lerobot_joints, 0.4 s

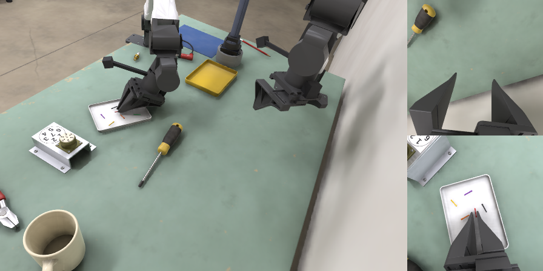R joints 31 27 106 40 119 -106, 462 -201 18, 34 -36 -87, -72 -70 1, 9. L joints 12 28 59 87 89 52, 428 182 166, 10 -4 -99, -64 76 -10, 75. Camera 974 135 555, -69 -12 -71, -32 94 15
{"right_j1.pos": 30.6, "right_j2.pos": 27.0, "right_j3.pos": 105.8, "right_j4.pos": 40.2, "right_j5.pos": 118.9, "right_j6.pos": -105.7, "right_grip.pos": 12, "left_j1.pos": 12.2, "left_j2.pos": 28.0, "left_j3.pos": 58.9, "left_j4.pos": 87.0, "left_j5.pos": 89.0, "left_j6.pos": 52.4, "left_grip.pos": 100}

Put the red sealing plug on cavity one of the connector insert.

{"right_j1.pos": 30.6, "right_j2.pos": 27.1, "right_j3.pos": 105.6, "right_j4.pos": 40.3, "right_j5.pos": 118.9, "right_j6.pos": -105.8, "right_grip.pos": 3, "left_j1.pos": 12.2, "left_j2.pos": 28.0, "left_j3.pos": 58.9, "left_j4.pos": 87.0, "left_j5.pos": 89.0, "left_j6.pos": 52.4, "left_grip.pos": 100}
